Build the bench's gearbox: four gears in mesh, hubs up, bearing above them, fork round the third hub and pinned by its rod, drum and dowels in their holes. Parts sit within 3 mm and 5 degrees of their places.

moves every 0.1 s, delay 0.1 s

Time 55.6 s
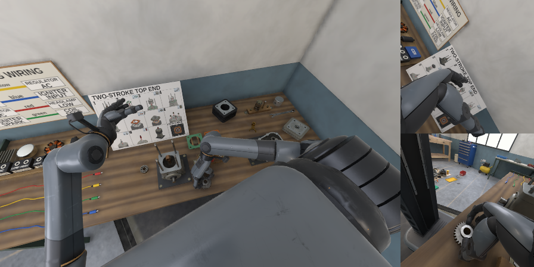C557 R504682301526593472416507446017t517523607i526569609m506544575r487540566e584601298 L438596342562511578574460446096t517513622i529394623m506393625r482393621e427620210

Rt500497500i500495500
Rt500498500i500499500
Rt501506499i500495498m500500499r500500499
Rt501513497i499490495m500500497r500500497
R501499500t502517495i499486493
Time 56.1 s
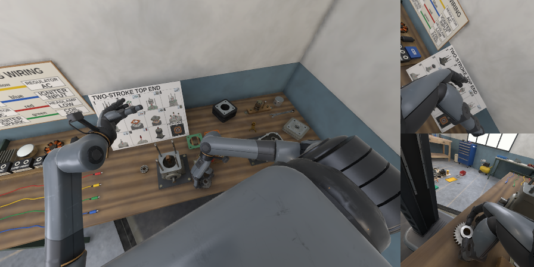C557 R504682302526593473416507446014t517523607i526565608m506544574r487540566e584601298 L438596342562511578574460446096t517513622i529394623m506393625r482393621e428620210

R500495500t501515495m500500497r500500497
R500489500t502512496i499487494m500500497r500500497
R502480501500502500500t502507498i499491496m500500497r500500497
R505474502500505500500t502506498m500500497r500500497
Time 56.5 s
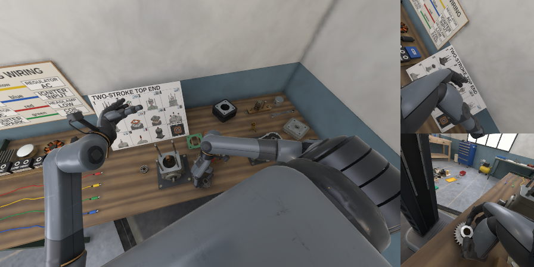C557 R504679301525593472416507446012t516525608i526565609m506544570r487540562e585600298 L438596342562511578574460446096t517513622i529394623m506393625r482393621e428620210

R511469506500508500500t502507497m500500497r500500497
R518466509500510500500t502509496i499489495m500500497
R524469512499511500500t503511495i499488494m500500497r500501498
R529473514499512500500t503513495i499486493m500500497
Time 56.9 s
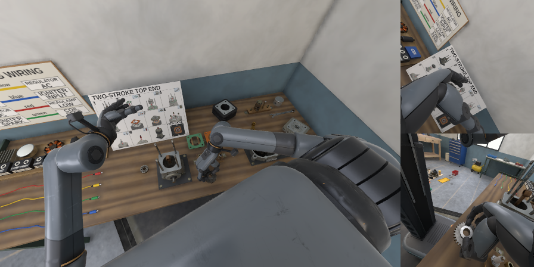C557 R510665305522593470410507457012t516525608i526565609m506544566r487540558e594593297 L438596342562511577574460446096t517513622i529394623m506393625r482393621e427620210

R532476517500514500500t503514494i499485492m500501498r500501499
R533479517500514500500t503516493i499483491r500501499
R533482517500514500500r500501499
R534485517500515500500r500501499
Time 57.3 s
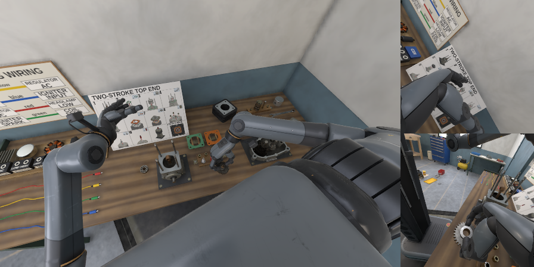C557 R523655312514593466403507477013t516525608i526565610m506545564r487542557e606578292 L438596342562511577574460446096t517513622i529394623m506393625r482393621e427620210

R534487517499515499500e515474482
R534488517499514499500
R533490516500514500500
R533491516500515500500
